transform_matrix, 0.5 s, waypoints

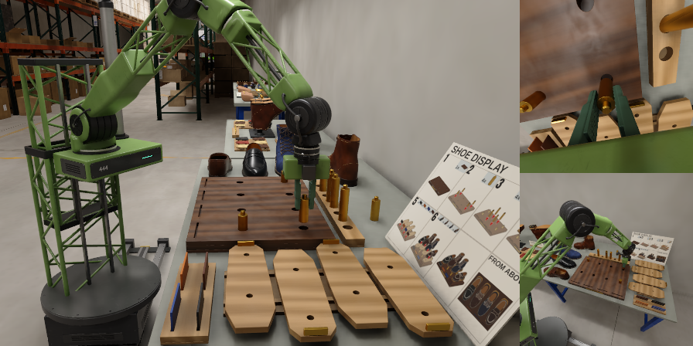R 978 -43 88, 0 0 -100, 80 60 0, 24. Base. Camera 1383 -893 467, -51 81 -29, 84 54 1
matrix: -0.602 0.799 0.003 0.978 0.799 0.602 -0.002 -0.043 -0.003 0.002 -1.000 0.088; gripper: 0.024
base: 0.000 0.000 0.000

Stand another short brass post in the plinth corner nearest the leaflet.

matrix: -0.602 0.799 0.003 0.978 0.799 0.602 -0.002 -0.043 -0.003 0.002 -1.000 0.068; gripper: 0.016
